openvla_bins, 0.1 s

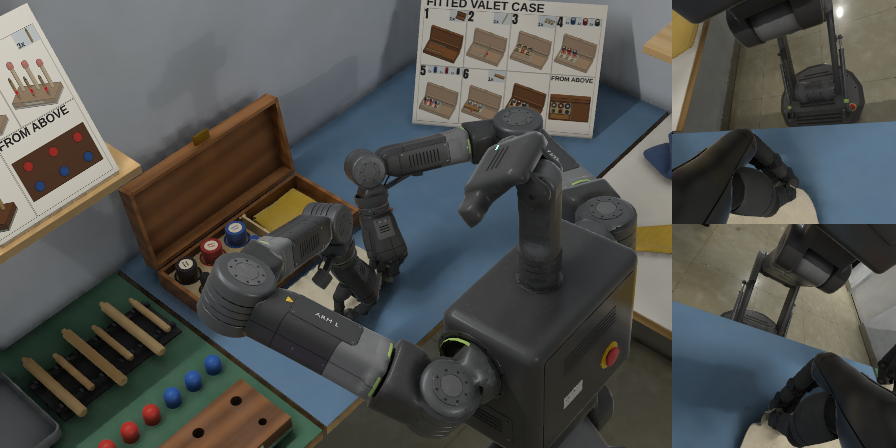R 107 87 1995, -1 62 79, 39 73 -56, 0, tips 17 36 125, 24 49 125, 7 47 124, -10 43 55, -22 42 51. L 14 169 1845, -33 64 70, -93 -35 -13, 0, tips 14 -41 125, 23 -48 125, 6 -48 126, -10 -43 56, -22 -42 51. Base. Camera 1496, -5 -72 -69

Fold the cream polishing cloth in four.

131 132 127 125 127 124 0 128 128 128 128 128 128 128 128 128 128 128 128 128 128 128 134 136 129 128 130 129 0 128 128 128 128 128 128 128 128 128 128 128 128 128 128 128 128 128 128
